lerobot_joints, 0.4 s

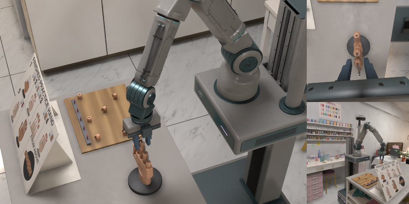R joints 4 26 26 121 -19 36 120, 466 123 198, 1 0 -100, -100 -8 -1, 29. Torso joints 604. Base. Camera 796 1143 1470, -24 -66 -71, -93 35 -1
{"j1.pos": 4.4, "j2.pos": 26.2, "j3.pos": 25.5, "j4.pos": 120.8, "j5.pos": -19.4, "j6.pos": 36.4, "j7.pos": 119.8, "grip.pos": 27, "t1.pos": 604.0, "forward.pos": 0.0, "left.pos": 0.0, "turn_left.pos": 0.0}

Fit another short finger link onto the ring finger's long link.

{"j1.pos": 6.9, "j2.pos": 23.8, "j3.pos": 27.2, "j4.pos": 119.8, "j5.pos": -16.7, "j6.pos": 39.7, "j7.pos": 116.5, "grip.pos": 27, "t1.pos": 604.1, "forward.pos": -0.1, "left.pos": 0.0, "turn_left.pos": 0.0}
